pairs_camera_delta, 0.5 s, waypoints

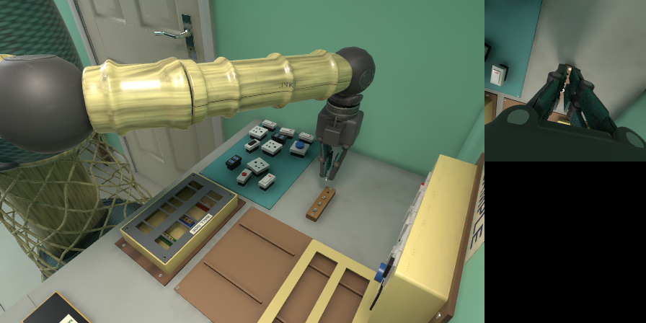R 207 13 685, 4 77 64, 85 30 -42, 8. Camera 1321, -4 -77 -64

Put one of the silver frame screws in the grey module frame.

position x=-95 y=+6 z=-18 rotation rx=-2.0 ry=-42.4 rz=-35.1 grip=-7
